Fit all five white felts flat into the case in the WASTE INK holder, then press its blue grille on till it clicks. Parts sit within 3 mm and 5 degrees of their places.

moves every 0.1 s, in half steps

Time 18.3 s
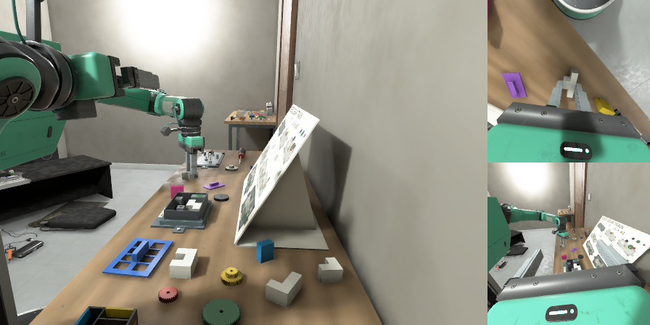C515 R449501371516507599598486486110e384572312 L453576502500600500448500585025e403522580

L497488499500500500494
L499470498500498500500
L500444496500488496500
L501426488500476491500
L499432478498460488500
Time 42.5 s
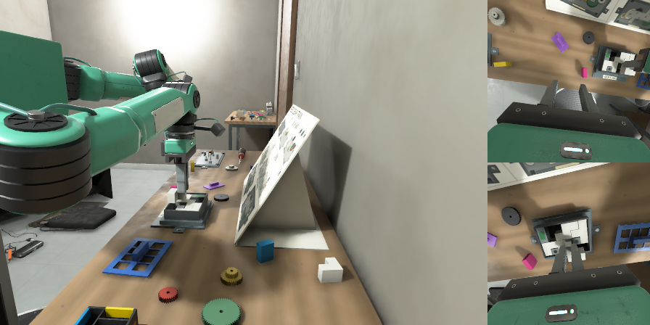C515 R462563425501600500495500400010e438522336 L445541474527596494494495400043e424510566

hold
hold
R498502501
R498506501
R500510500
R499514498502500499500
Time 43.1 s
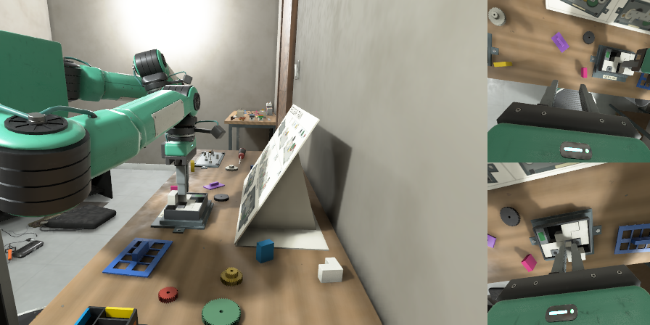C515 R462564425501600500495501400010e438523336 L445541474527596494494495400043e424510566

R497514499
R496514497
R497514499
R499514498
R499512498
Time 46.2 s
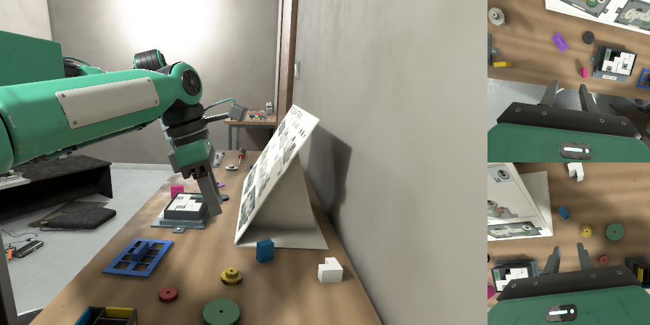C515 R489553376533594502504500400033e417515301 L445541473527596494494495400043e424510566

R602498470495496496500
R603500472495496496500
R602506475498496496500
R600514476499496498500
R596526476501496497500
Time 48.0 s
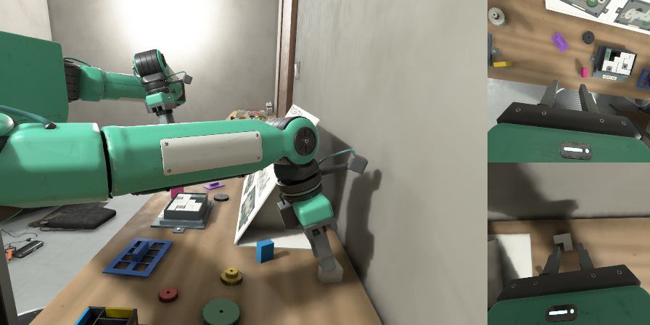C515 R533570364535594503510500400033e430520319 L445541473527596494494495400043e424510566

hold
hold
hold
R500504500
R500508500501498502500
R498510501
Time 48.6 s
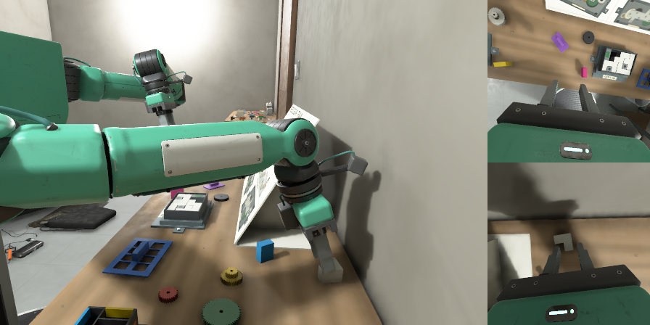C515 R533571364534594504510500401033e431520320 L445541473527596494494495400043e424510566

R498510501
R498512501
R497510499
R497506499
hold
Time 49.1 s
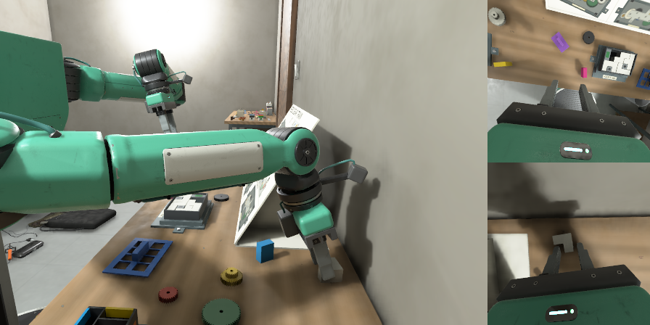C515 R533575364534594504511500401033e430522320 L445541473527596494494495400043e424510566

hold
R497498499500500500475
hold
hold
hold
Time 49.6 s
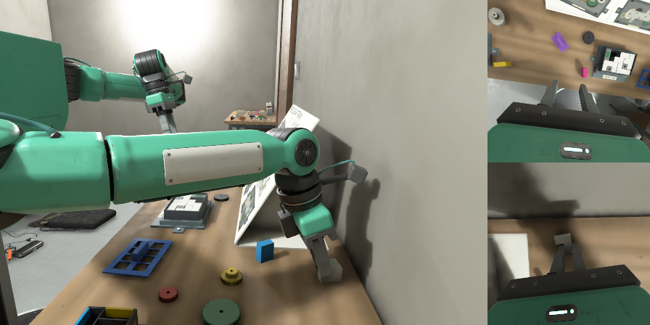C515 R533575364534594504511500401013e430522320 L445540473527596494494495400043e424510566

hold
hold
hold
R497486499500500500496
R497470499
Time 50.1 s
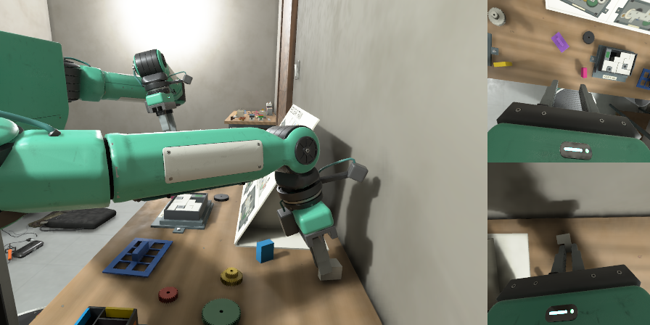C515 R533573364534594504511500401011e430521320 L445541473527596494494495400043e424510566

R493442504497494499500
R484422509495486498500
R461424516487468498500
R438438524478450498500
R427458528474442498500
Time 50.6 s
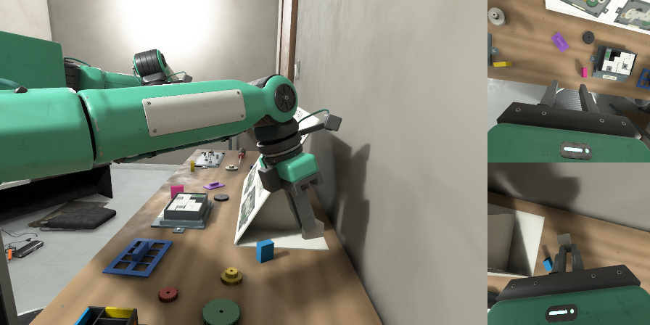C515 R523555369536593502539487409011e428513314 L445540473527596494494495400043e424510566

R424474532475440500500
R421488535476438502500
R419494539479438502500
R418498542479438502500
R421500547481436503500
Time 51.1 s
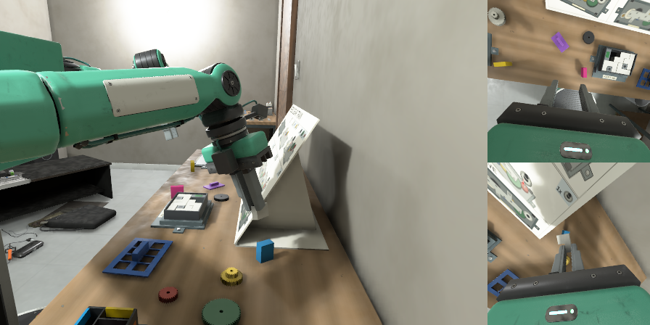C515 R501553379535594502582470450011e423510307 L445540473527596494494495400043e424510566

R425500554481436503500
R428500561483440502500
R431500575489452501500e518490520
R435500587497468504500
R443498596509484509500
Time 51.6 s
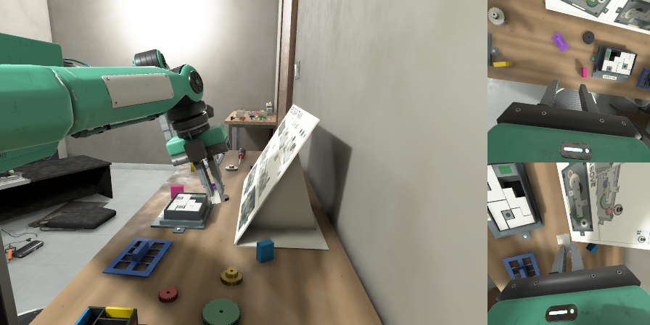C515 R483553399531595507595469493011e426507310 L445541473527596494494495400043e424510566

R449500604520494516500
R451508608529494528500
R454516604532494535500
R462528586528496531500
R472538563520496521500
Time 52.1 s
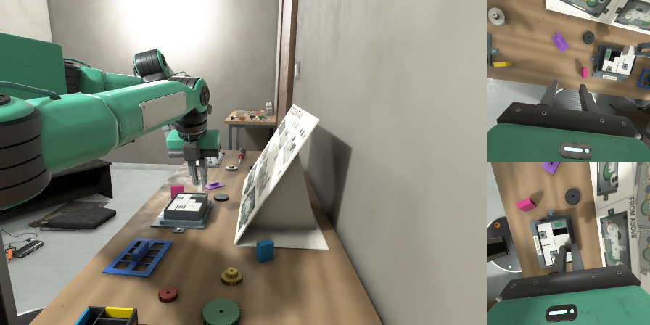C515 R472558426505595532600496494011e433517323 L445541474527596494494495400043e424510566

R484534534512498510500
R494524510
R497512499
R498502496500500500500
hold
hold
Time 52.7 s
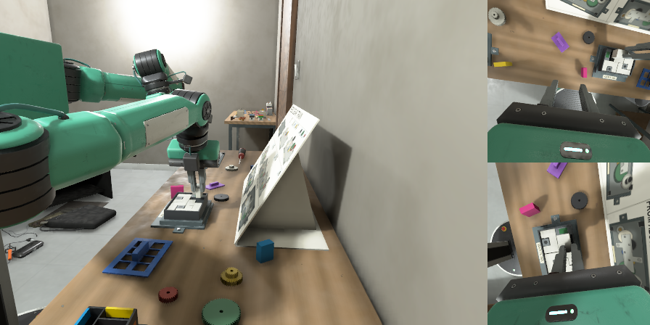C515 R470563429503594535600499494011e433522324 L445541474527596494494495400043e424510566

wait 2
R499504498
R499508498
R499512498
R499512498
R499512498
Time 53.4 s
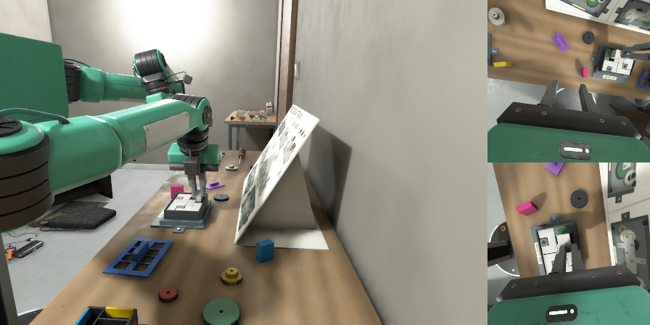C515 R471566429503594535600499494011e433523324 L445541474527596494494495400043e424510566

R497512499
R497512499
R499510498
hold
R497502499
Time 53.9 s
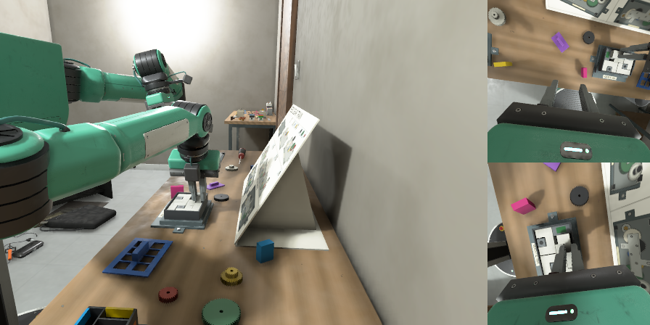C515 R471569429503594535600499494011e432524324 L445541474527596494494495400043e424510566

R497500499
R497498499500500500513
R499498498
hold
hold
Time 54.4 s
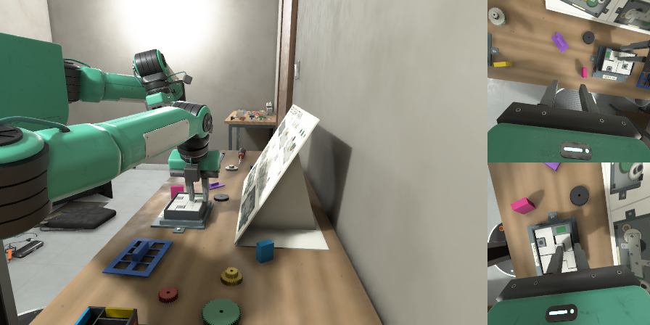C515 R471569428503594535600499494024e432525324 L445541474527596494494495400043e424510566

hold
hold
R497486499
R496470497
R492452481498500496500
R486440462494502494500
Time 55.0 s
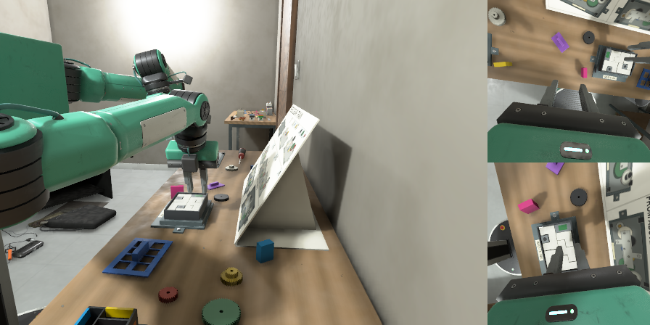C515 R470562426504594534600498494024e432521323 L445541474527596494494495400043e424510566

R476448434488504486500
R467468409482508480500
R462484395482508483500
R459492395484508488506
R457500398496506497500
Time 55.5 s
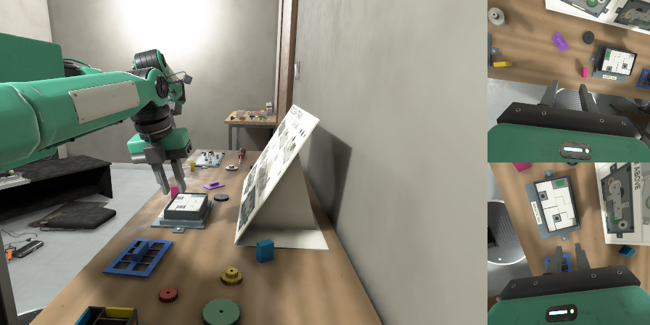C515 R461555400520596520598482488030e421513305 L445541473527596494494495400043e424510566

R454508402510502510500
R453524407523500517500
R457538419528500519500e388514422
R468554445522500515500e420514452
R481560469515500510500
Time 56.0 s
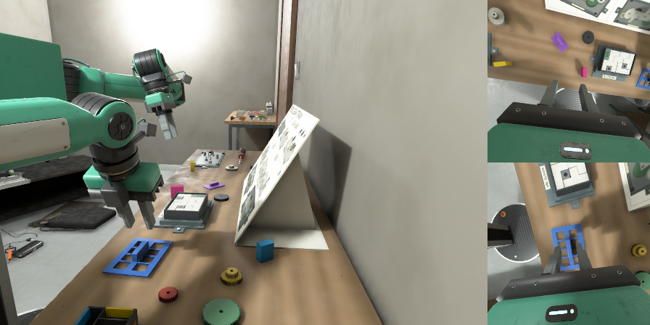C515 R450566380507592538599498486030e394516284 L444540473527596494494495400043e424510566

R491548487507500505500
R496526497
R498510501
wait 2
R498498501
hold
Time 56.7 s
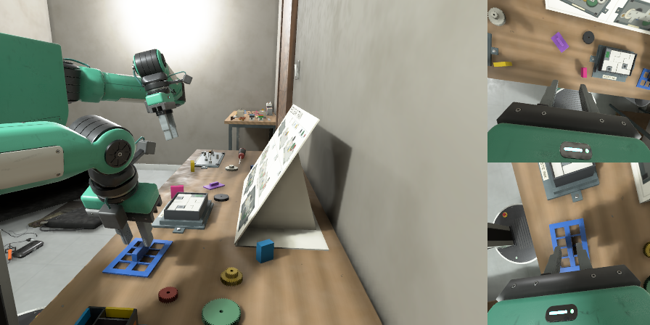C515 R450571378506591540599500486030e391519282 L445540473527596494494495400043e424510566

R499504503
R499510503
R499516503
R498520501
R498522501
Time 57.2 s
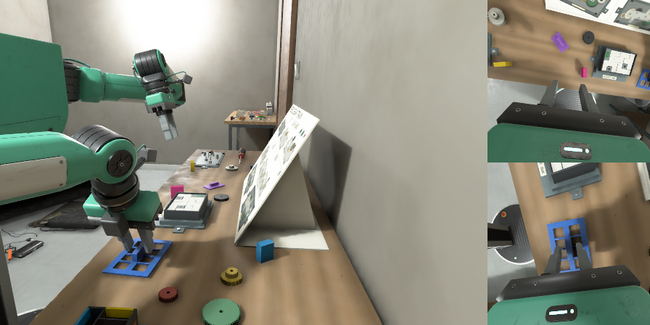C515 R450575379506591540599500486030e391520283 L445540473527596494494495400043e424510566

R498518501
R498510501
R497506499
hold
hold
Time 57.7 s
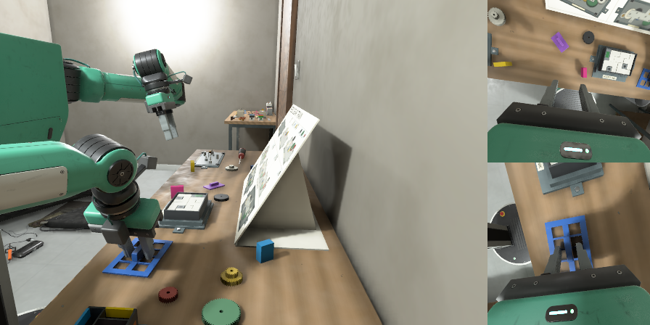C515 R450578379506591540599500486030e391522283 L445540473527596494494495400043e424510566

R500498500500500500470
hold
hold
hold
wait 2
R498486501
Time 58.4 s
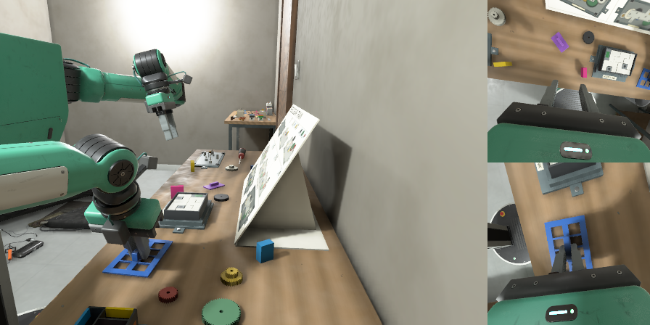C515 R450578379505591540599500486011e391522283 L445540473527596494494495400043e424510566

R498472501
R497452504
R501432511500498500500
R508424532500496500500
R515432558500494500500e564480534
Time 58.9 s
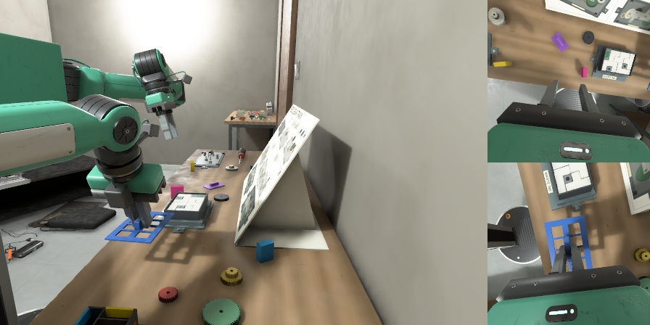C515 R451562384505591540599500488011e395518284 L444540473527596494494496400043e424510566

R522452579500494500500
R524474591500494500500
R524494596500494500500
R523504594
R520514580501496497500
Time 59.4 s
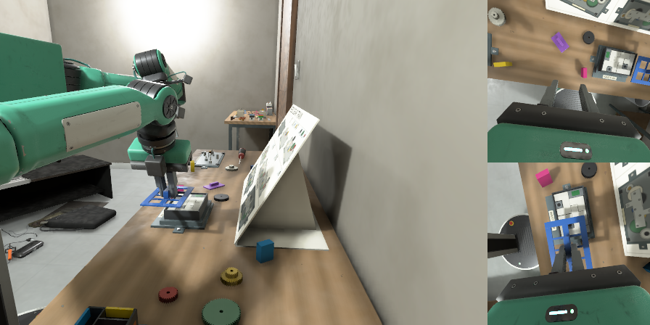C515 R458558409502592540600501493011e417518301 L445541473527596494494495400043e424510566

R514522560
R506522533
R501516511
R497508499500500500500
R497500499
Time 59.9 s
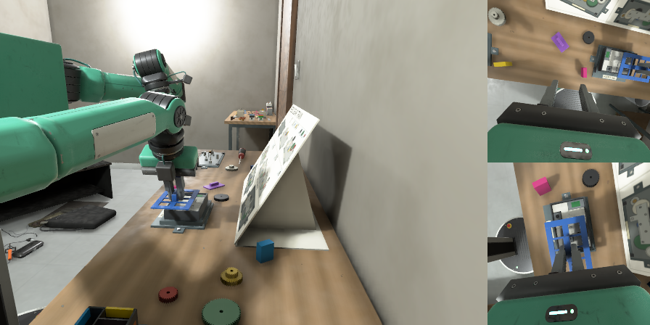C515 R460563415502592540600500494011e422522308 L444540473527596494494495400043e424510566

hold
hold
R500500509
R504502520
R508502532
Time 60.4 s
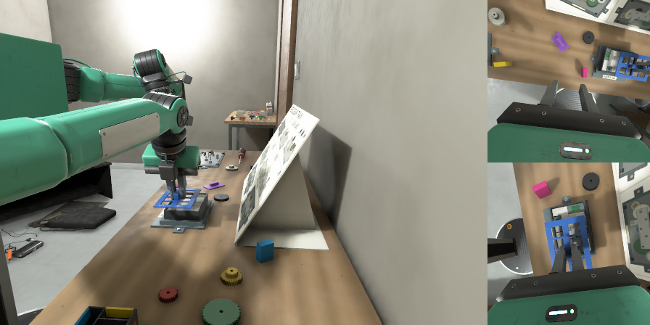C515 R461563418502592540600500494011e424522310 L445540473527596494494495400043e424510566

R512504539
R510508540
R507510535
R505510522
R503508510
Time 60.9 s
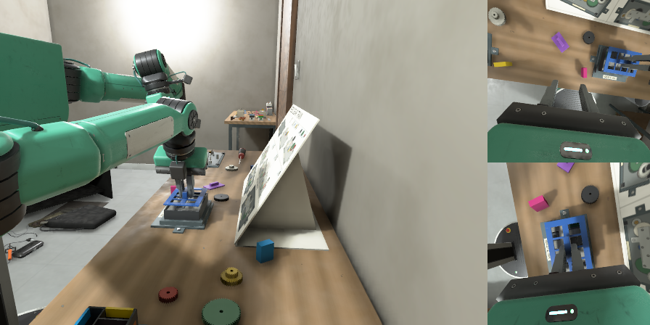C515 R464566427502592540600500494011e429524318 L445541474527596494494495400043e424510566

R499508503
R497506499
R497506499
R497504499
R497504499
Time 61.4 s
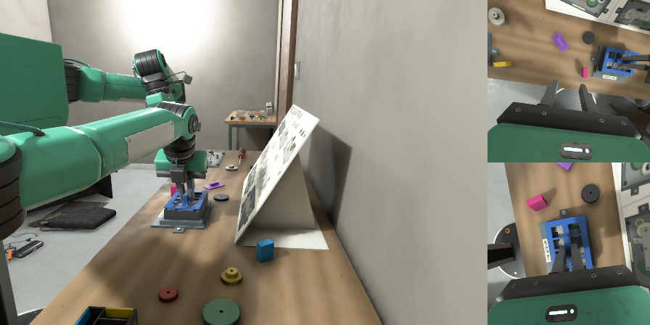C515 R464568427502592540600500494011e429525319 L445541473527596494494495400043e424510566

R497504499
R497506499
R497508499
R497512499
R497518499e501502502
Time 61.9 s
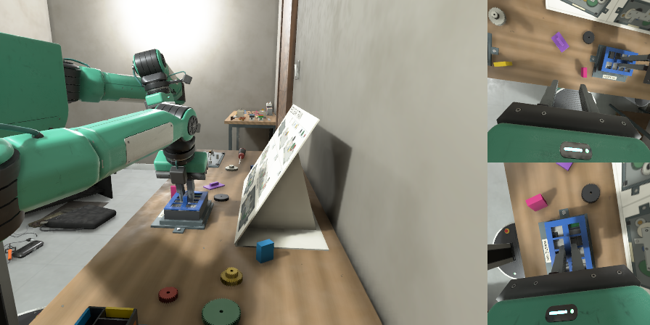C515 R464569427503591541600500494011e429525319 L444540473527596494494495400043e424510566

R497522499
R497528499
R497530499
R497532499499500503500
hold
hold
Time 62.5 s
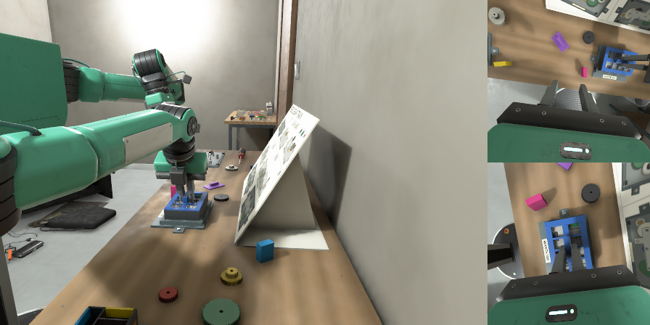C515 R464569427503591541600499494011e429525318 L444540473527596494494495400043e424511566

R497524499
R497516499
R497508499
R497500499
R497496499
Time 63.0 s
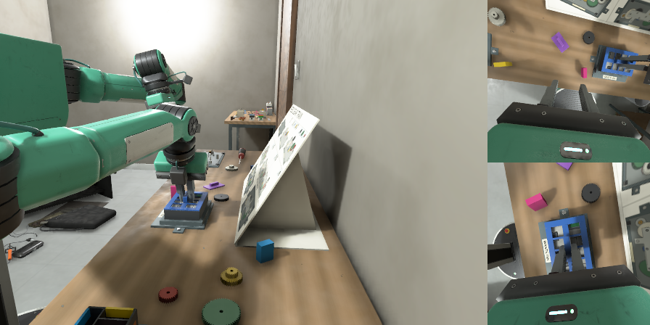C515 R464569427502591541600500494011e429525318 L445541473527596494494495400043e424511566

R497492499
hold
hold
hold
hold
R499502498
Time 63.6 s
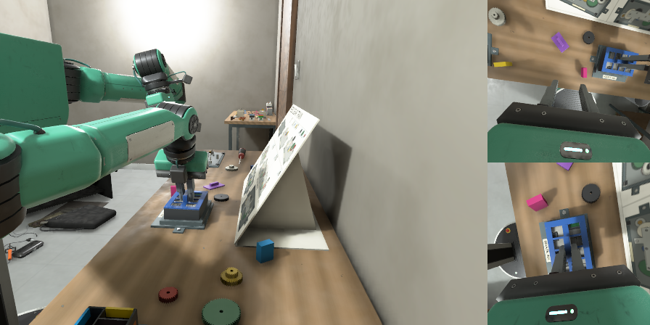C515 R464568427502592540600501494011e429524319 L445540473527596494494495400043e424510566

R499504498
R497502499
R497500499500500500514
hold
hold
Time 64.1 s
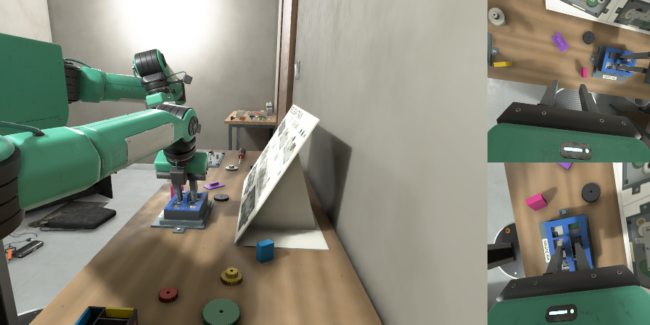C515 R464569427502591540600501494025e429525318 L445540473527596494494495400043e424510566

hold
hold
R497484499
R497466499
R495444496496500497500
R489426492493500495500
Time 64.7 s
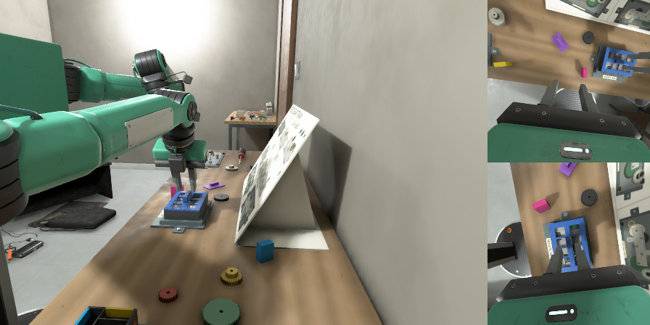C515 R463562427502592539600500494025e430521318 L445541473527596494494495400043e424510566

R474424485486502487500
R459432474479504482540
R445444466475504479540
R438458461475506479540
R435466460477504483540
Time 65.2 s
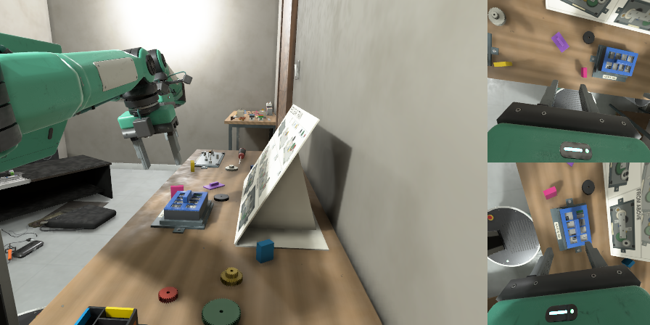C515 R450544418521596519598480492065e431506317 L444541474527596494494495400043e424510566

R437470463482502487525
R450480475489502492500
R467488486
R485494492
R494498497500500500500
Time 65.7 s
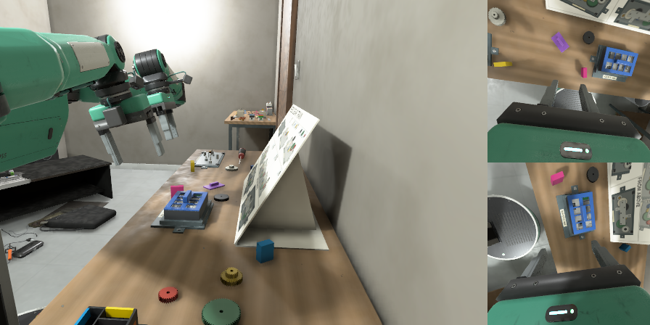C515 R441541413526596512596475493089e430500315 L445541473527596494494495400043e424510566

hold
hold
hold
hold
hold
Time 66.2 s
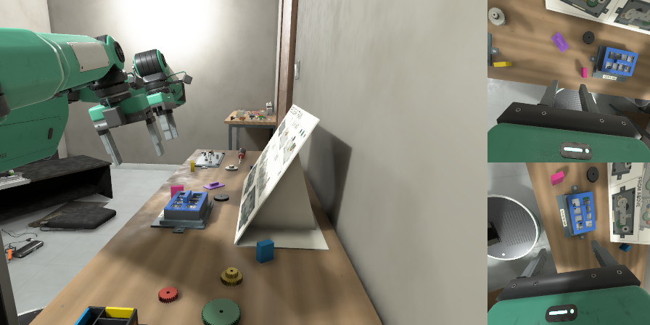C515 R441541413526596512596475493089e430500315 L445541473527596494494495400043e424510566

hold
hold
hold
hold
hold
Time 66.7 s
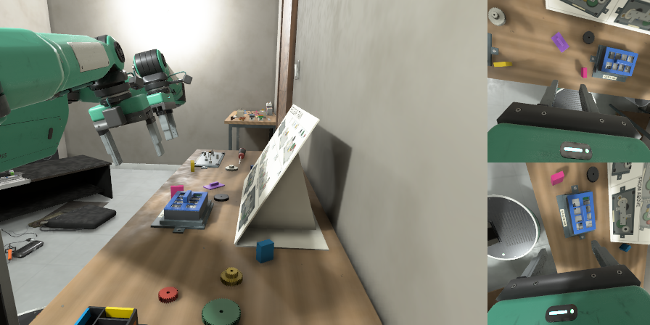C515 R441541413526596512596475493089e430500315 L445541473527596494494495400043e424510566

done
